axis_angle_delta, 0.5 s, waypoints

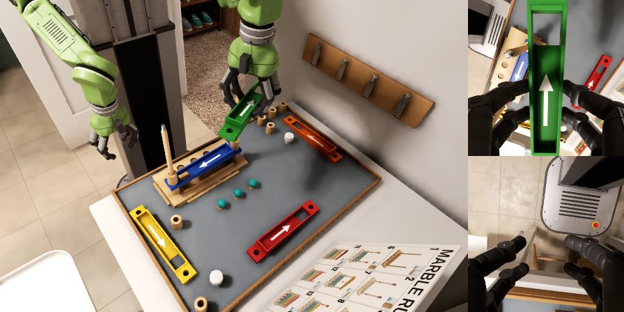R 134 -189 817, -9 -2 -100, -16 99 0, 44, tips 18 -30 147, 18 30 147, -18 30 147, -18 -30 147. L 403 42 1046, 0 0 -100, 91 41 1, 31, tips 18 23 146, 18 -24 146, -18 -23 146, -18 23 146. Base. Camera 751 -304 1446, -48 44 -76, 62 78 6

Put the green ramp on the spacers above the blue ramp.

right position: 0.0 0.0 0.0; gripper: 4.4; thumb: 0.0 0.0 0.0; index: 0.0 0.0 0.0; middle: 0.0 0.0 0.0; ring: 0.0 0.0 0.0
left position: -3.6 -4.6 2.4; rotation: 0.00 0.02 -1.00 20.0; gripper: 1.6; thumb: 0.0 -2.1 -0.8; index: 0.0 2.9 -1.2; middle: 0.0 3.0 -1.2; ring: 0.0 -2.9 -1.2
base: 0.0 0.0 0.0
